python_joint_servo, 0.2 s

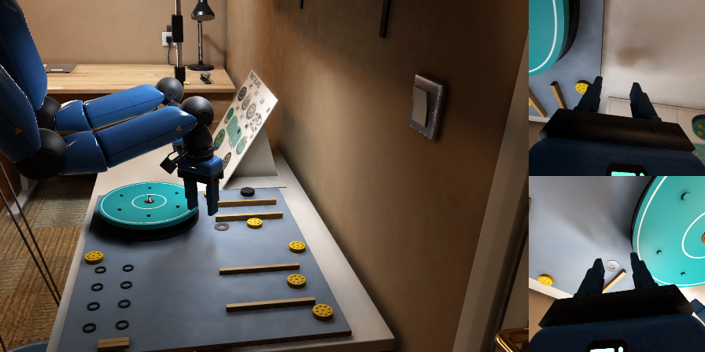R joints -23 21 82 0 -100 -27, 537 -23 863, 5 2 -100, -76 65 -3, 48. L joints 5 6 100 1 -94 -5, 514 251 849, 20 0 -98, 0 100 0, 50. Torso joints 708. Base. Camera 474 -1076 1388, 18 90 -39, 98 -18 4
right.servo_j([-0.400, 0.369, 1.439, -0.001, -1.752, -0.465])
right.gripper.move(0.048)
left.servo_j([0.092, 0.103, 1.747, 0.023, -1.646, -0.092])
left.gripper.move(0.050)
torso.move(0.708)
base.move(0.000, 0.000, 0.000)

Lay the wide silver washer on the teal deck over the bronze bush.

right.servo_j([-0.397, 0.464, 1.268, 0.007, -1.703, -0.623])
